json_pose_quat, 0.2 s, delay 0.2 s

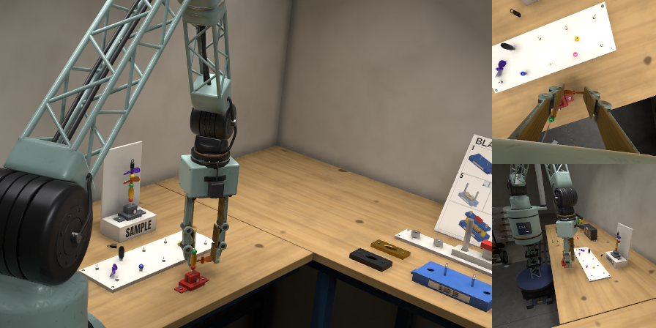R 752 308 55, 1 1 -100, 89 -46 1, 52. Base. Camera -582 -853 940, 74 58 -34, 64 -76 9
{"arm": {"position": [0.752, 0.308, 0.055], "rotation": [0.000, -0.854, -0.520, -0.007], "gripper": 0.052}, "base": [0.000, 0.000, 0.000]}

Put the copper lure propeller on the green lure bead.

{"arm": {"position": [0.735, 0.301, 0.167], "rotation": [0.005, -0.823, -0.569, -0.004], "gripper": 0.043}}
